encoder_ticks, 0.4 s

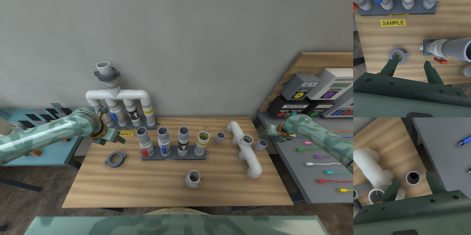R joints 35 57 -48 68 80 -64 38, 481 -513 844, 26 -5 -96, -26 -97 -2, 70. L joints 47 62 -67 116 78 -82 62, 418 286 937, 25 -8 -96, -27 -96 1, 66. Torso joints 425. Base. Head 0 50. Camera 116 0 1457, 64 0 -77, 0 -100 0
2450,2695,1499,2817,2957,1315,2485,70,2584,2758,1288,3367,2936,1111,2749,66,425,0,0,2048,2047,2617

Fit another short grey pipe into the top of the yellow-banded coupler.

2446,2673,1497,2786,2940,1338,2466,70,2521,2760,1280,3297,2862,1221,2671,66,425,0,0,2048,2047,2617
